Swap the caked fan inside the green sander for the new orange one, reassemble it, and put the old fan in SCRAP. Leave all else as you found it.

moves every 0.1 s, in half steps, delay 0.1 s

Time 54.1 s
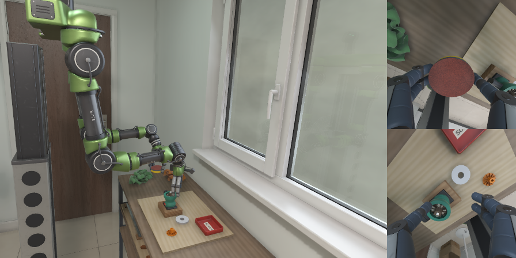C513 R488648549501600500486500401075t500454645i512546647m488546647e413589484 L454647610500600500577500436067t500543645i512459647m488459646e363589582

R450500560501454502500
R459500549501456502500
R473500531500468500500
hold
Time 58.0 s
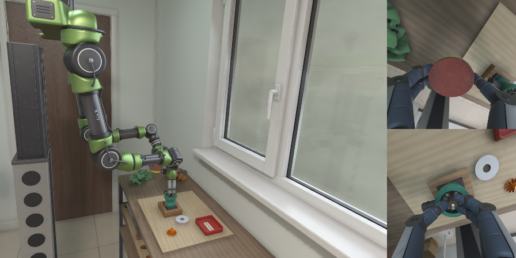C513 R480659560500600500516500401010t500487646i512513647m488516647e416588489 L454647610500600500577500436067t500543645i512459647m488459646e363589582

Rt500508495i500492496m500491498
Rt500511495i500490496m500491497
Rt500507497i500493497m500495498
R499492498m500495498
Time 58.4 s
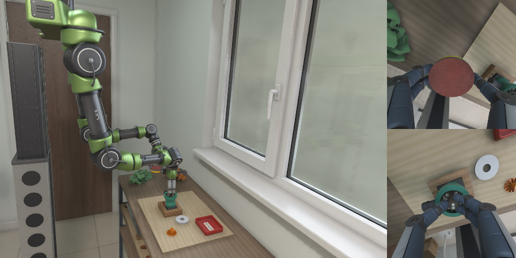C513 R480659560500600500516500401008t500488645i512512647m488514646e416588489 L454647610500600500577500436067t500543645i512459647m488459646e363589582

R499482498
R499472498
R499462498
R504450492
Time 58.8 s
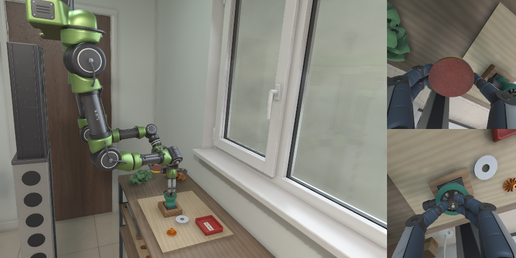C513 R480657560500600500516500401008t500488645i512512646m488514646e416588489 L454647610500600500577500436067t500543645i512459647m488459646e363589582

R513446480
R532456453
R551472426t500508497m500494498
R564486403t500507497i500495498
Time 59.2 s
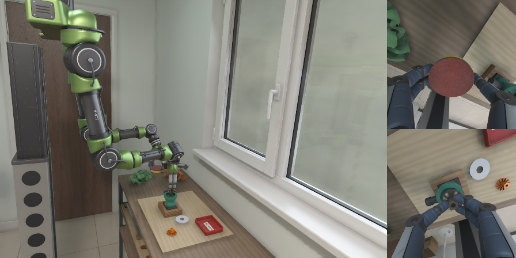C513 R482650558500600500517500401008t500488645i512512646m488514646e416588488 L454647610500600500577500436067t500543645i512459647m488459646e363589582

R572496393
R576504389
R576512389i500494498
R575522390
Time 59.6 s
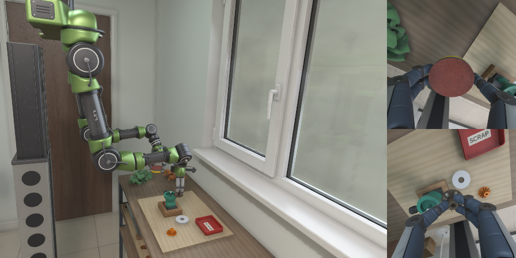C513 R491648545500600500516500401008t500488645i512512646m488514646e418588486 L454647610500600500577500436067t500543645i512459647m488459646e363589582

R570538394
R563558404i500493498
R554580419t500508496i500492497m500493497
R539598443t500509496m500492497
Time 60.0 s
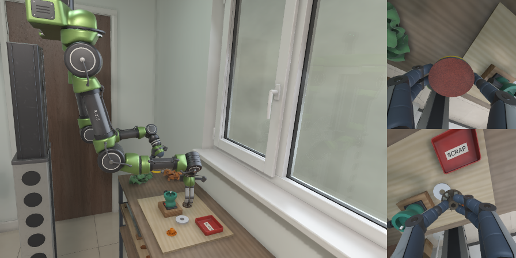C513 R504654526500600500517500401008t500488645i512512646m488514646e425587484 L454647610500600500577500436067t500543645i512459647m488459646e363589582

R522608463
R511604482
R501592492
R498572497
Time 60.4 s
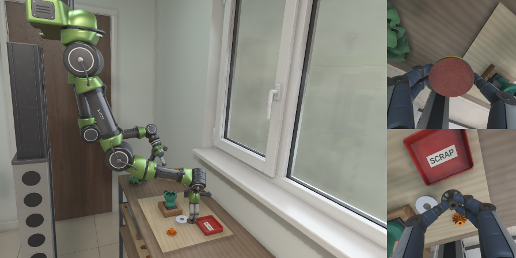C513 R510670518500600500516500401007t500488645i512512646m488513646e433584484 L454647610500600500577500436067t500543645i512459647m488459646e363589582

R497552500
R499530498
R497514500t500506498i500495498m500494498
hold
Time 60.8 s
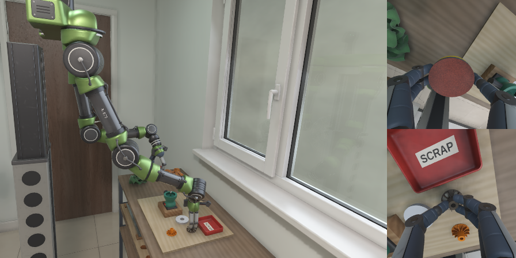C513 R510680518500600500517500401007t500488645i512512646m488513646e438582485 L454647610500600500577500436067t500543645i512459647m488459646e363589582

hold
hold
R497500500500498500500t500505499i500496499m500496499
Rt500502500i500499500m500499500
Rt500499500i500501500m500501500
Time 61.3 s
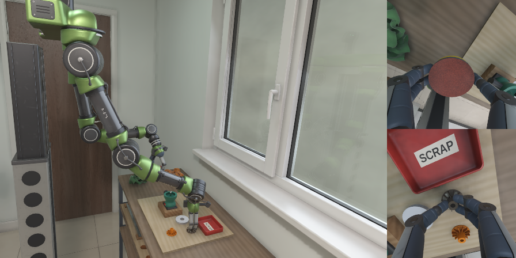C513 R510681518500600500517500401008t500487645i512511646m488513646e439582486 L454647610500600500577500436067t500543645i512459647m488459646e363589582

R497498500500498500500t500498500i500502500m500502500
R497484500t500496500i500503500m500503500
R496466498t500495500i500504500m500505500
R489446496t500492500i500509500m500509500
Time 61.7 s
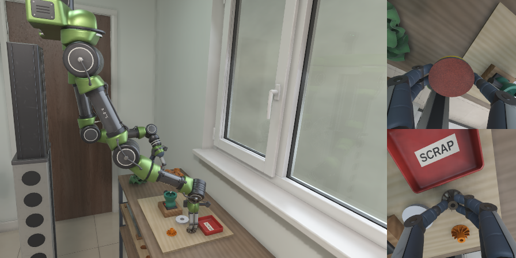C513 R510680518500600500518500402012t500485646i512513646m488515646e438582485 L454647610500600500577500436067t500543645i512459647m488459646e363589582

R473436491m500506500
R445442484
R419456476t500498500
R408474472500502500500
